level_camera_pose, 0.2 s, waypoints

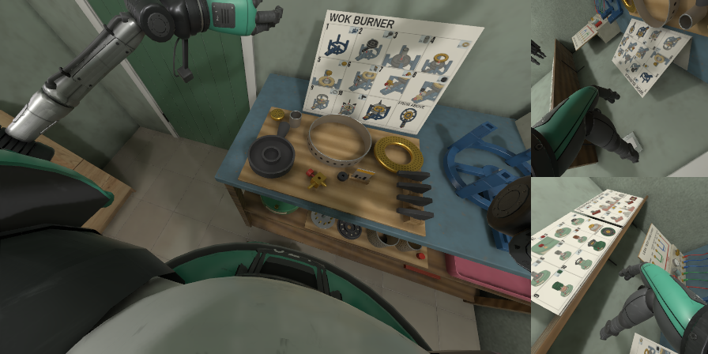R 491 -82 291, 19 3 98, 98 -1 -19, 96, tips 15 -12 123, 23 106 124, 6 106 125, -10 40 66, -21 39 60. L -35 173 511, 26 12 96, -95 -13 27, 96, tips 15 12 123, 23 -106 124, 6 -106 125, -10 -40 66, -21 -39 60. Base. Head 14 57. Camera 512, -2 88 47, 100 2 0
R623480323519503598598499481096t500500500i500500500m500500500r500500500l500500500 L491543378526512596405487527096t500500500i500500500m500500500r500500500l500500500 B500500500 E500500

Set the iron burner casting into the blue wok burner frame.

R623480323518503598598499482096i499500500 L497575353527580553414495551096
